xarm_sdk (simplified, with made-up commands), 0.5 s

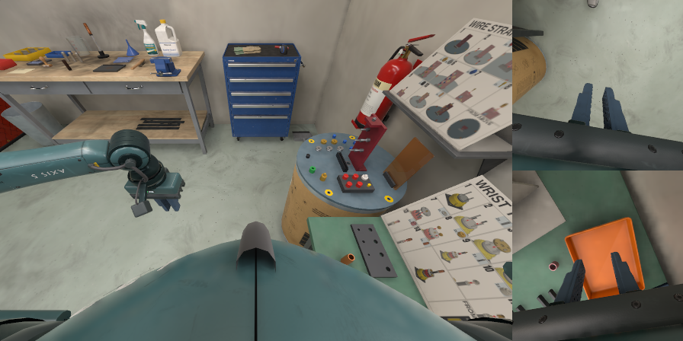R -80 -734 128, 13 -3 -99, -28 -96 -1, 38. L 347 236 221, 0 0 -100, 0 100 0, 16. Base. Head 0 49. Camera 107 0 646, 66 0 -75, 0 -100 0
right.set_servo_cartesian([-80.2, -733.7, 128.2, -179.4, -7.5, -16.6])
right.set_gripper_position(296)
left.set_servo_cartesian([347.4, 235.9, 221.0, 179.9, -0.3, 179.9])
left.set_gripper_position(125)
base.move(0.0, 0.0, 0.0)
head.move(0.0, 48.7)

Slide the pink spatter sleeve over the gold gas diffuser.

right.set_servo_cartesian([-79.2, -655.9, 71.6, -179.7, -12.2, -16.5])
left.set_servo_cartesian([347.5, 235.9, 220.9, 179.8, -0.3, 179.9])
head.move(-0.1, 48.6)
